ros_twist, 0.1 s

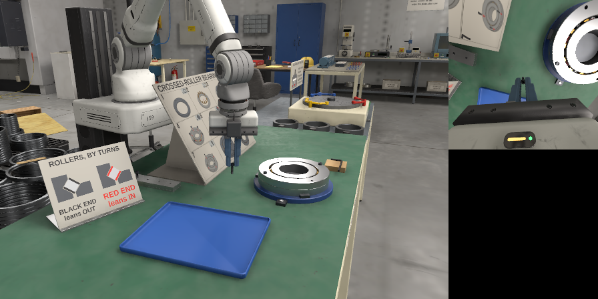R 576 -165 97, -5 6 -100, 81 59 -1, 9. Base. Camera 1012 -834 389, -54 78 -31, 83 56 -1

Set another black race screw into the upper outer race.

twist: {linear: {x: 0.216, y: 0.117, z: 0.005}, angular: {x: -0.02, y: 0.03, z: 0.76}}
gripper: {position: 0.000}
cmd_vel: {linear: {x: 0.000, y: 0.000}, angular: {z: 0.00}}
